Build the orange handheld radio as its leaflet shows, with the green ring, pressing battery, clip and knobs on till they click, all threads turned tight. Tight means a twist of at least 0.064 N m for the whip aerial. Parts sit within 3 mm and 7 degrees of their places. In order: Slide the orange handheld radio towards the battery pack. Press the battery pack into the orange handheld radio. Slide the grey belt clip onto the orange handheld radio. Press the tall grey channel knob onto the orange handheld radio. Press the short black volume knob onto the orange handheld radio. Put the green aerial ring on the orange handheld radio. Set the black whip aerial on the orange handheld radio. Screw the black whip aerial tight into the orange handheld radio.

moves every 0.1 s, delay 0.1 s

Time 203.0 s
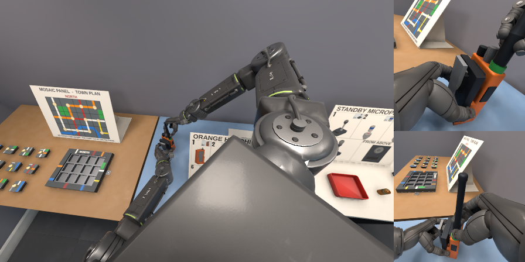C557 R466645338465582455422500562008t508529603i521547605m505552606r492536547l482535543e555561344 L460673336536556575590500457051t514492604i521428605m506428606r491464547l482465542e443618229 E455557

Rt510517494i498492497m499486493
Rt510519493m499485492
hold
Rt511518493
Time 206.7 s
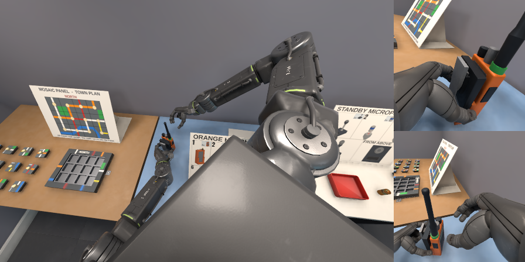C557 R475637347460582459428500570032t512517605i520562605m505562605r491534555l482533550e565553341 L459672334535556575590500457059t514496604i521424605m506424606r491464547l482465542e440618227 E455557

R500499498 L483485462m499491500r500502506l501502505e471502463
L484486464t499504500i500497500m499497500r500501503l500501502e473499466
L486488469i500502501l500500501e477498472
L491492480r500500502l500500501
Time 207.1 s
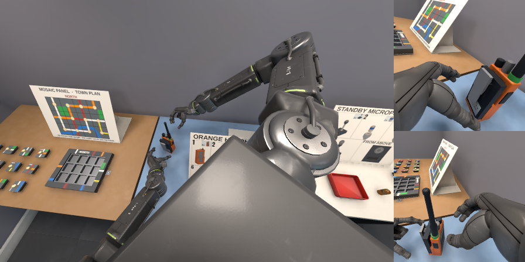C557 R475637347460582459428500569032t512517605i520562605m505562605r491534555l482533550e566553341 L454668322535556575590500457081t513508604i520412605m505413606r491466552l482467547e431619215 E455557

Lm500501499
hold
Lr500500502l501500501
Ll501500501
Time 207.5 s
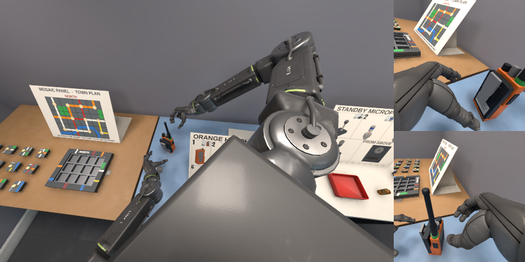C557 R475637347460582459428500569032t512517605i520562605m505562605r491534555l482533550e566553341 L451666317535556575590500457080t513507604i520415606m505414605r491466554l482467548e427619210 E455557

Ll500500501
Ll500500501
L500500498
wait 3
R508493503501500504500t500494500i499505500m500505500 L497491490t500503499i500496499m500496501
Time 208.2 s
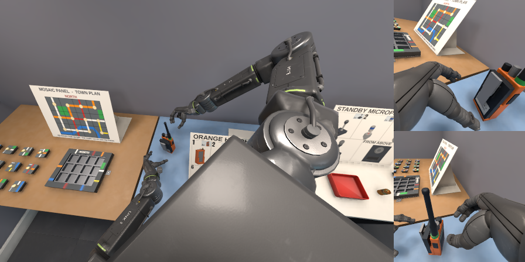C557 R475637347460582459428500570032t512517605i520562605m505562605r491534555l482533550e566553341 L451666317536556575590500457080t513507604i520415606m505414605r491466555l482467550e427619210 E455557

R516486508502500508500t500488500i499511500m500511500 L493482482
R523481511502500510500t500484500i500515500m500515500 L491477478m500497500
R526480512503500511500t500482500i500517500m500517500 L492477479
R525481513503500510500t501483499i500516499m500517500 L494484485
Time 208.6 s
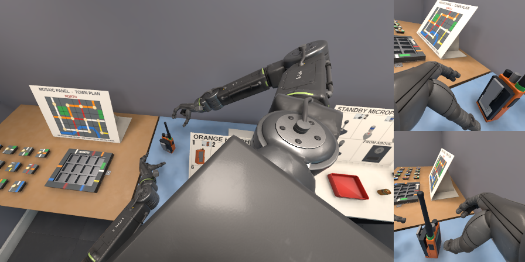C557 R480632350453579460428493569059t512504605i520575606m505575605r491534555l482533550e574556336 L449660312535556575590500457081t513510603i520412605m505410605r491466555l482467550e423618205 E455557

R522482513503500509500
R514487510502500507500i500505499 L498497498
hold
R502497500
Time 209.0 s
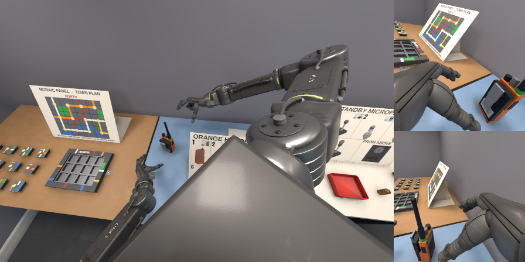C557 R487627355446575462429483569081t513490604i520589604m505589605r491534555l482533550e582556331 L448657309536556575590500457081t513510603i520412605m505410605r491466555l482467550e420617201 E455557

Rt500499500
hold
hold
hold
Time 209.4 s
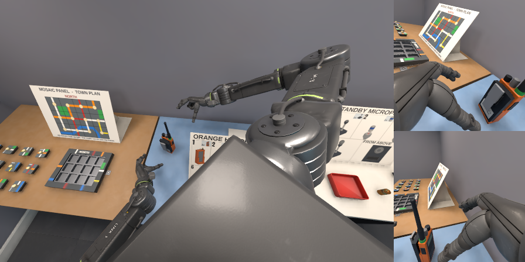C557 R487627355445575462430483569081t513489603i520589604m505589605r491534555l482533550e582555330 L448657309536556575590500457081t513510603i520412605m505410605r491466555l482467550e420617201 E455557

hold
hold
hold
hold
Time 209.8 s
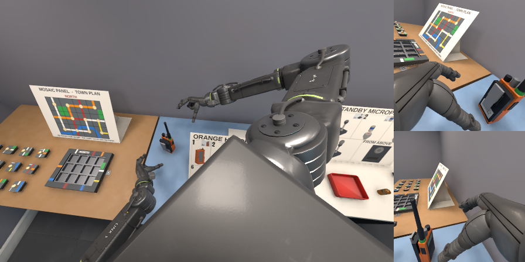C557 R487627355445575462430483569081t513489603i520589604m505589605r491534555l482533550e582555330 L448657309536556575590500457081t513510603i520412605m505410605r491466555l482467550e420617201 E455557

hold
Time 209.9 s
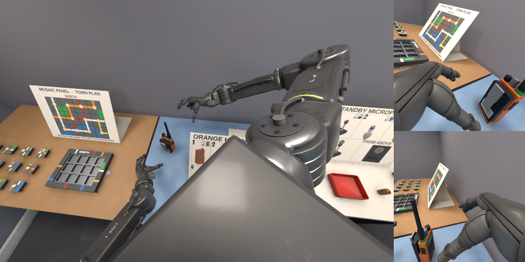C557 R487627355445575462430483569081t513489603i520589604m505589605r491534555l482533550e582555330 L448657309536556575590500457081t513510603i520412605m505410605r491466555l482467550e420617201 E455557

hold
hold
hold
hold
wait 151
done
